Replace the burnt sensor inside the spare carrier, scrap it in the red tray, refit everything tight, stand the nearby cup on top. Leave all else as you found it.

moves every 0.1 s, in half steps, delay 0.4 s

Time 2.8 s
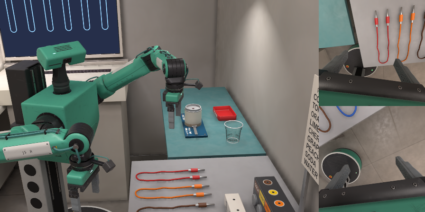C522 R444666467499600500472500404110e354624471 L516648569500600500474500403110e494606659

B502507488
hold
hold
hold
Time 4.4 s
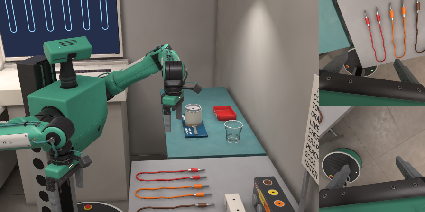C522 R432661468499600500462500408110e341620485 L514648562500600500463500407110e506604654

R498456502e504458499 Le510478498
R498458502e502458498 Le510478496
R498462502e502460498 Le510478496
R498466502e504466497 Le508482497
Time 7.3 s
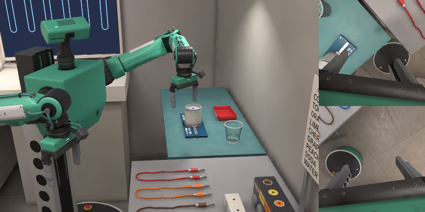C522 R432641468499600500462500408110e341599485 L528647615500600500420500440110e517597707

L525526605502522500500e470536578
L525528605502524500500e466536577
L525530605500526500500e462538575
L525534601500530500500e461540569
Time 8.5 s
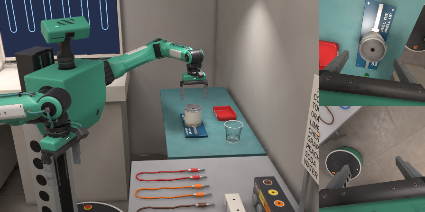C522 R432641469499600500462500408110e341599485 L543666674500600500400500493107e499617755

hold
hold
L498498502
L496498503
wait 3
L495520497498500500495
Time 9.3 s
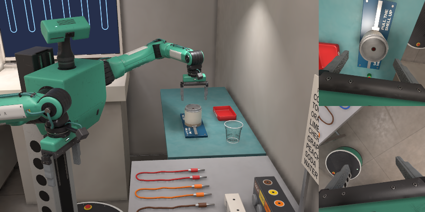C522 R432641469499600500462500408110e341599485 L543666674500600501400500496107e498618755

L492542491
L493560493500500500500
L496564499
L498560500
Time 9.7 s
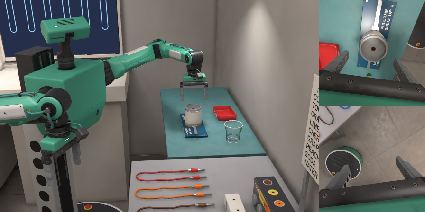C522 R432641469499600500462500408110e341599485 L543667674500600501400500496107e498618755

L498550502e502510500
L498528502
hold
hold
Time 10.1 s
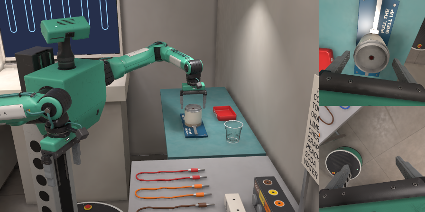C522 R432641468499600500462500408110e341599485 L542679673500600501400500496102e499622755

L498498500500500500460
L498498500500500500460
L498500500500500500460
L498498500500500500490
L498498500500500500490
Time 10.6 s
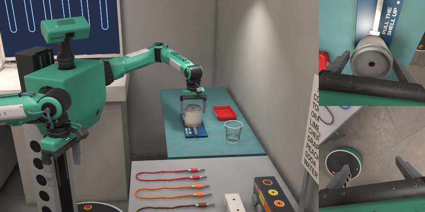C522 R432641469499600500462500408110e341599485 L542685673500600501400500496102e499623755

L498498502500500500490
hold
hold
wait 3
L498482500
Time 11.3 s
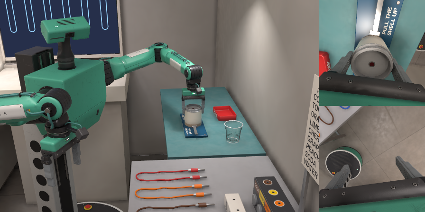C522 R432641469499600500462500408110e341599485 L542685673500600501400500496086e499623755

L498464500
L498452500
L498448502
L498446502
L500448502
L514446498e506478489
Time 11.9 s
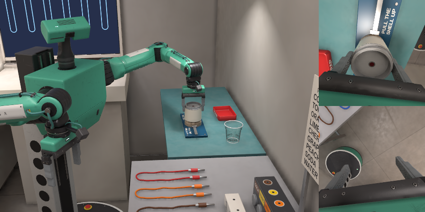C522 R432641469499600500462500408110e341599485 L542680673500600501400500496086e499622755

L534448496e515474477
L565462491e526478463
L589484487e537488451
L595518488e538498449
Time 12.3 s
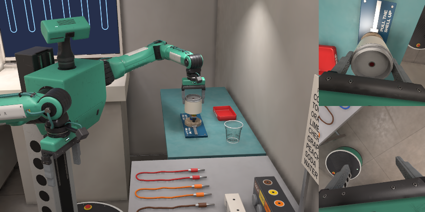C522 R432641469499600500462500408110e341599485 L542669673500600500400500496086e499620755

L587550490
L568578493
L546592495
L524592498
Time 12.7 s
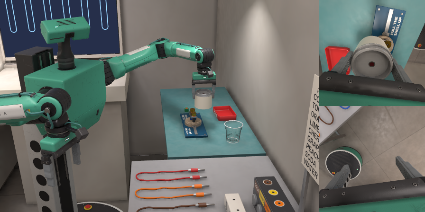C522 R432641468499600500462500408110e341599485 L557664671499600501400499496086e504615748

L510582500e509524490
L502558502
L498534502498500498509
L498514502
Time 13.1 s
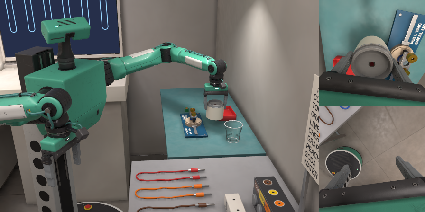C522 R432641469499600500462500408110e341599485 L570680669499600501400499496086e510620740

L498504502500500500516
hold
hold
hold
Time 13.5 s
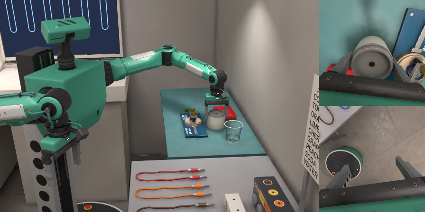C522 R432641469499600500462500408110e341599485 L571691669500600500400500496086e511624739

hold
L498478500
L498456500
L498446502500504500500
L496452503500512500492
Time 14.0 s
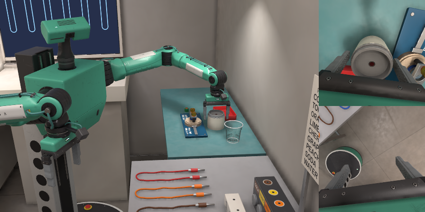C522 R432641468499600500462500408110e341599485 L571691669500600501400500496102e511624739

L493462505500536500500
L487468506500562500485e495490507
L473472510500584500500e488490516
L460472515500598500490e480492528
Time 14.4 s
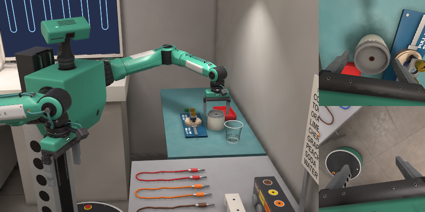C522 R432641468499600500462500408110e341599485 L571685669500600500400500497102e511622739

R496498503 L447478521500604500500e476502536
L439478522500606500490e472500539
L433486525500606500500
L433492525500604500490
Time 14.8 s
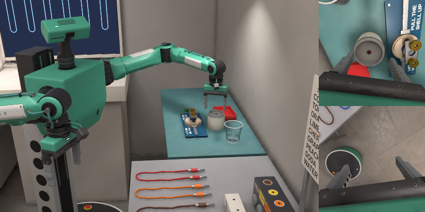C522 R432641468499600500462500408110e341599485 L569677670500600500407500537083e509620742

L437496524500604500500
L441504522500606500491e471508533
L452510518500604500500e476506526
L463516512500596500495e484510517
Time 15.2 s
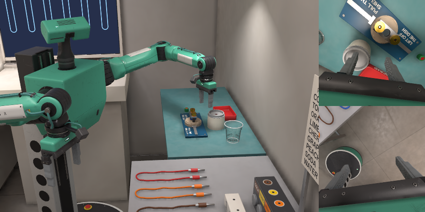C522 R432641469499600500462500408110e341599485 L556674674500600500458500591063e503620750

L479516508500576502500e493506507
L488514504500554502500e498506502
L496506503500530500500
hold
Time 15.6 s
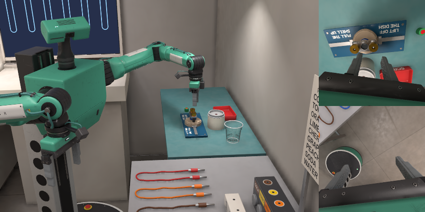C522 R432641469499600500462500408110e341599485 L545674678501600500532500595044e496622758

hold
hold
L498512500500504500495
L498524502500508500500
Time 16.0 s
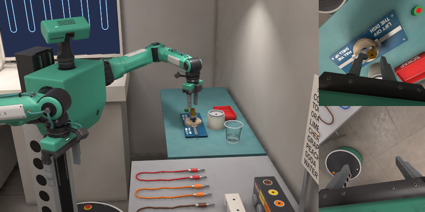C522 R432641469499600500462500408110e341599485 L542677679500600500568500573039e495624760

L498530502500508500500
L498528502
L498520500
L498506500
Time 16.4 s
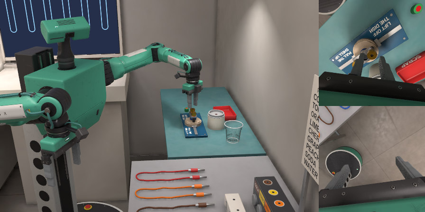C522 R432641469499600500462500408110e341599485 L542679679500600500570500571034e495624760

hold
L498498502500500500465
hold
hold
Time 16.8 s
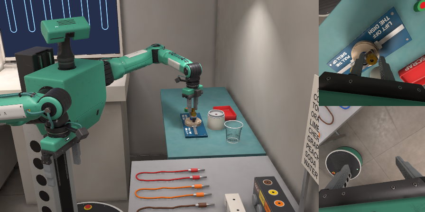C522 R432641469499600500462500408110e341599485 L542684679500600500572500569034e495626760

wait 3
L498498502500454500500
L498498502500406500500e502494498
L498498502500384500500
L498498502500384500500
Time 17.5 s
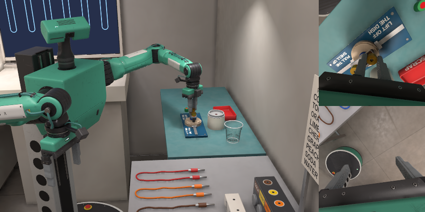C522 R432641469499600500462500408110e341599485 L542684679500600500572500569023e495626760

L498498502500386500500
L498498502500384500500e502494498
L498498502500384500500
L498498502500384500500
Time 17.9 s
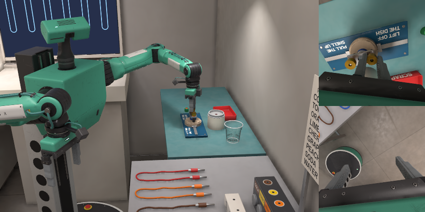C522 R432641469499600500462500408110e341599485 L542684679500600500527500596023e495625760

L498498502500384500500
L498498502500386500500e504498497
L498498502500386500500
L498498502500384498500
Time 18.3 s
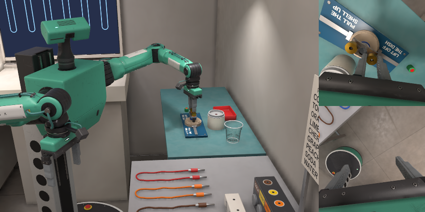C522 R432641469499600500462500408110e341599485 L542684679500600500447500585023e495625760

L498498502500384498500e500498500
L498498502500384500500
L496498503498384500500
L496498503498384500500e500498500
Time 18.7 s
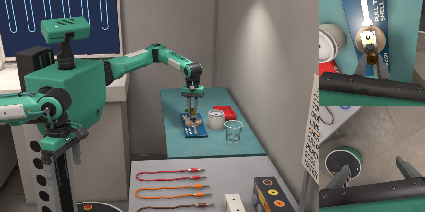C522 R432641468499600500462500408110e341599485 L542684679500600501402499518023e495625759

L496498503500386500500
L496498503500386500500
L496498503500384500500e502498498
L496498503500384500500
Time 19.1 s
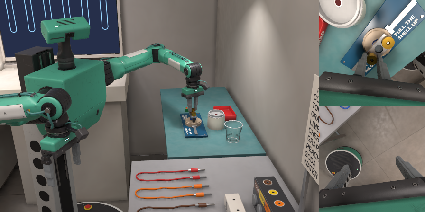C522 R432641469499600500462500408110e341599485 L542684679500600500421500438023e495625760

L496498503498386500500e501492496
L496498503498384500500
L496498503498384500500
L496498501498384500500
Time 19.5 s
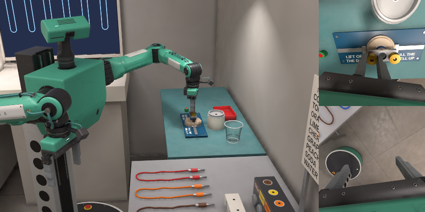C522 R432641469499600500462500408110e341599485 L542684679500600500493500400023e495625760

L496498501498386500500e502496498
L498498500498392500500
L498498500500430500500
hold
